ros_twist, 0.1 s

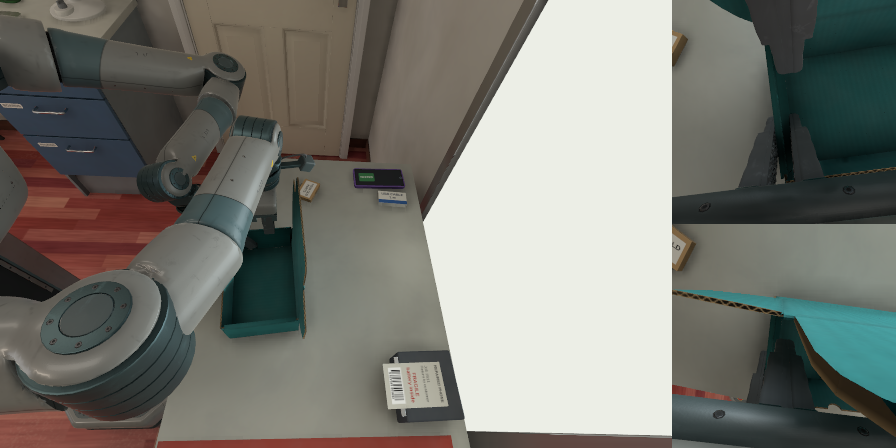R 565 103 110, -2 -1 -100, 11 -99 1, 0. L 512 111 38, 46 5 -88, 12 -99 0, 15. Base. Camera 667 -285 713, 7 55 -83, 100 -2 8

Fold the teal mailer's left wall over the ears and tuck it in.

right_twist: {linear: {x: 0.003, y: 0.014, z: -0.074}, angular: {x: 0.00, y: 0.00, z: 0.00}}
right_gripper: {position: 0.000}
left_twist: {linear: {x: 0.000, y: 0.000, z: 0.000}, angular: {x: 0.00, y: 0.00, z: 0.00}}
left_gripper: {position: 0.013}
cmd_vel: {linear: {x: 0.000, y: 0.000}, angular: {z: 0.00}}
